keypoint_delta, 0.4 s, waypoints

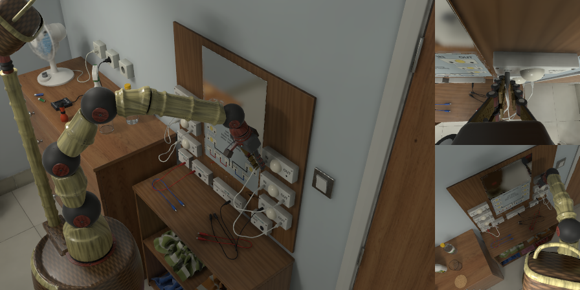R 150 1080 1312, 38 90 21, 64 -9 -76, 10. Base. Camera 1513, 0 60 80, 100 0 0

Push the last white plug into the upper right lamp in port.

R499500500491502510509499488 B500500500
